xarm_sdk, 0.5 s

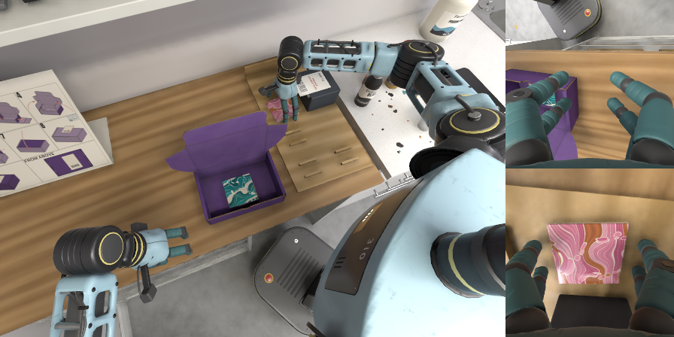R 492 -327 928, -1 0 -100, 91 -42 -1, 111, tips 19 -63 132, 19 64 132, -19 64 131, -19 -64 132. L 398 232 1051, -13 -22 -97, 51 82 -26, 46, tips 18 31 131, 19 -31 131, -19 -31 131, -19 31 131. Base. Camera 231 158 1638, 24 -30 -92, -77 -64 1
right.set_servo_cartesian([491.8, -326.7, 927.5, -179.7, 0.3, 65.1])
right.set_gripper_position(842)
right.move_thumb(18.6, -63.2, 131.6)
right.move_index(18.6, 63.6, 131.5)
right.move_middle(-18.6, 63.6, 131.4)
right.move_ring(-18.6, -63.7, 131.6)
left.set_servo_cartesian([397.9, 232.4, 1050.6, -165.1, 0.4, 148.3])
left.set_gripper_position(353)
left.move_thumb(18.5, 31.1, 131.2)
left.move_index(18.6, -31.5, 131.1)
left.move_middle(-18.6, -31.1, 130.7)
left.move_ring(-18.6, 30.9, 131.1)
base.move(0.0, 0.0, 0.0)

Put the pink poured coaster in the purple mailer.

right.set_servo_cartesian([491.3, -326.0, 918.7, -179.9, 0.2, 65.1])
right.set_gripper_position(760)
right.move_thumb(18.6, -57.3, 133.6)
right.move_index(18.6, 54.0, 134.4)
right.move_middle(-18.6, 53.9, 134.3)
right.move_ring(-18.6, -53.7, 134.6)
left.set_servo_cartesian([397.9, 232.5, 1050.5, -165.1, 0.4, 148.3])
left.set_gripper_position(349)
left.move_thumb(18.5, 30.5, 131.0)
left.move_index(18.6, -31.3, 131.4)
left.move_middle(-18.6, -31.8, 130.7)
left.move_ring(-18.6, 30.9, 130.8)
base.move(0.0, 0.1, 0.0)
